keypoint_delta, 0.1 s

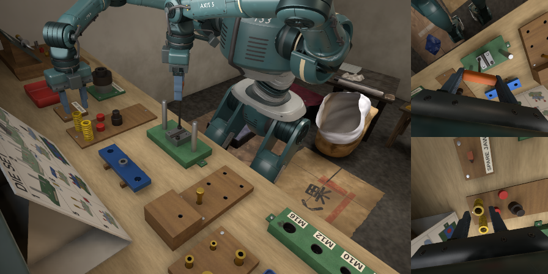R -346 484 742, 0 100 0, 73 0 68, 42. L -43 393 721, 0 100 0, -1 0 -100, 69. Base. Camera 573, 4 61 79, 100 -7 0

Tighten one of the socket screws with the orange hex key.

R500500500 L500501501461500519537500479 B500500500
